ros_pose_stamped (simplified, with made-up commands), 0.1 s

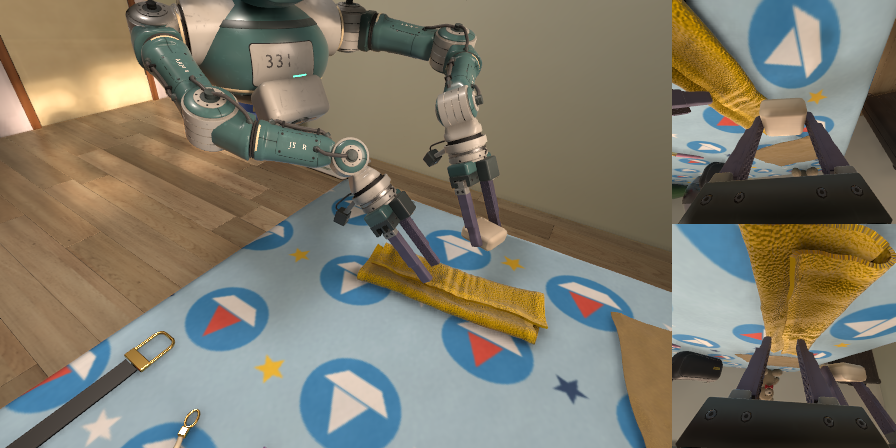R 495 103 58, 59 39 -70, -55 84 0, 36. L 490 236 84, 49 11 -87, -23 97 0, 59. Camera 816 -262 466, -71 40 -58, 47 88 3
right_pose: {position: {x: 0.4950, y: 0.1033, z: 0.0578}, orientation: {x: -0.263, y: 0.885, z: 0.111, w: 0.368}}
right_gripper: {position: 0.0365}
left_pose: {position: {x: 0.4905, y: 0.2362, z: 0.0843}, orientation: {x: -0.112, y: 0.960, z: 0.028, w: 0.256}}
left_gripper: {position: 0.0586}

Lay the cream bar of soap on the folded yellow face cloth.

right_pose: {position: {x: 0.4946, y: 0.1038, z: 0.0544}, orientation: {x: -0.263, y: 0.885, z: 0.111, w: 0.368}}
left_pose: {position: {x: 0.4906, y: 0.2360, z: 0.0849}, orientation: {x: -0.112, y: 0.960, z: 0.028, w: 0.256}}
left_gripper: {position: 0.0525}
